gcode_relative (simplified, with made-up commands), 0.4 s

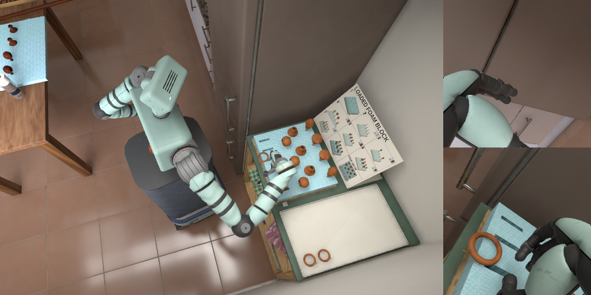R 407 -274 942, -6 10 -99, 41 91 7, 10, tips 15 23 90, 15 56 92, 6 36 62. L 83 383 693, 17 29 -94, -98 8 -16, 81, tips 13 10 103, 18 -89 104, 3 -90 105. Base. Camera 8 -649 2216, 15 39 -91, 90 -43 -3

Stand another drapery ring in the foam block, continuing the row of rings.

T1 G91 G1 X-16.0 Y11.7 Z-0.1 A20.4 B-10.8 C-14.0 S11.1
